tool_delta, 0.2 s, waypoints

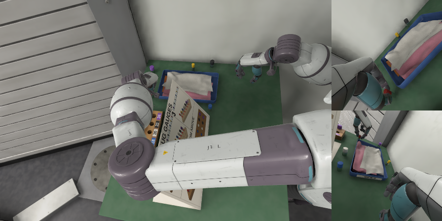R 268 857 689, 1 100 1, -74 0 67, 36, tips 21 29 154, 30 86 154, 6 86 154. L -205 900 682, -19 98 6, -34 -1 -94, 0, tips 21 -44 153, 24 -72 155, 9 -54 81. Base. Camera 945, -12 84 53, 99 14 0

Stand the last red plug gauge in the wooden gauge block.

R500500500t500500499i500500500m500500500 L495503477501501502500t503478492i504523491m500500498 B500500500
